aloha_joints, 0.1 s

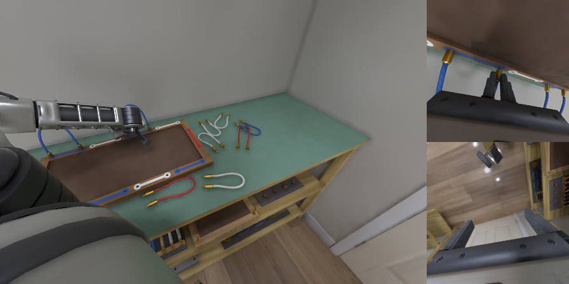R joints -3 135 6 132 -53 63 -109, 300 -291 1054, 0 0 -100, 56 83 0, 110. L joints 90 95 -117 103 -148 73 -69, 324 649 894, 12 74 -67, -99 16 0, 11. Torso joints 419. Base. Head 35 41. Camera 108 48 1300, 61 44 -66, 58 -81 0
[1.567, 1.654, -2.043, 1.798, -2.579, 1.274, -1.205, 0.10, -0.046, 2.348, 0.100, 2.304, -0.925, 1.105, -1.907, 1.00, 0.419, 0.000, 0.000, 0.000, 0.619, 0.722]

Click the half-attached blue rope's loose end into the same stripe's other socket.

[1.555, 1.645, -2.052, 1.784, -2.573, 1.258, -1.197, 0.00, -0.049, 2.351, 0.105, 2.303, -0.923, 1.104, -1.905, 1.00, 0.419, 0.000, 0.000, 0.000, 0.619, 0.722]
